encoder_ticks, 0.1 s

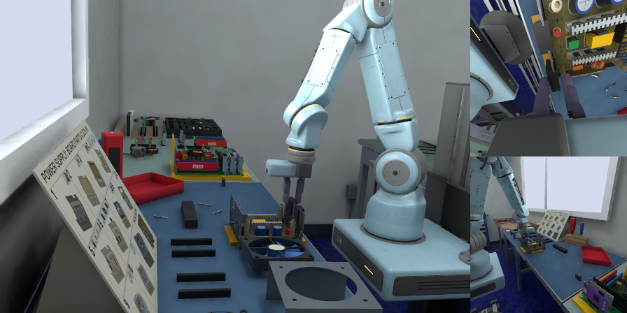R joints 41 14 57 143 -35 35 -61, 351 49 88, 4 0 -100, 100 0 4, 19. Torso joints 458. Base. Camera 693 1067 411, -18 -96 -21, -98 17 6
2514,2212,2696,3671,1655,2441,1352,19,458,0,0,2048

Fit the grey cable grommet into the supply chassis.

2586,2179,2748,3658,1711,2476,1263,19,458,0,0,2048
